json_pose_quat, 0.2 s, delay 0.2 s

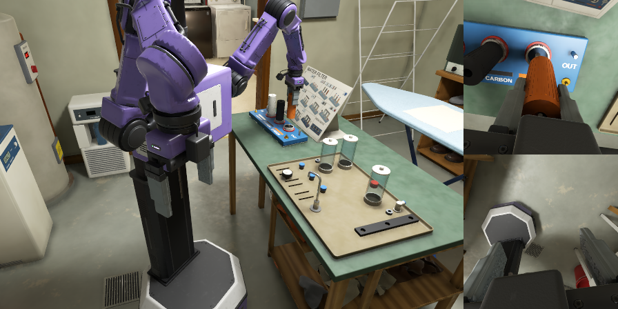R 419 -383 416, 0 0 -100, 0 -100 0, 94. L 149 643 193, 0 0 -100, 81 -59 1, 38. Base. Camera 723 -674 736, -50 70 -51, 82 58 -1
{"right": {"position": [0.419, -0.383, 0.416], "rotation": [0.000, -1.000, 0.000, 0.000], "gripper": 0.094}, "left": {"position": [0.149, 0.643, 0.193], "rotation": [0.003, 0.892, 0.451, 0.001], "gripper": 0.038}, "base": [0.000, 0.000, 0.000]}

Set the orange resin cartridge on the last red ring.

{"left": {"position": [0.143, 0.644, 0.191], "rotation": [0.001, 0.892, 0.451, 0.000], "gripper": 0.028}}
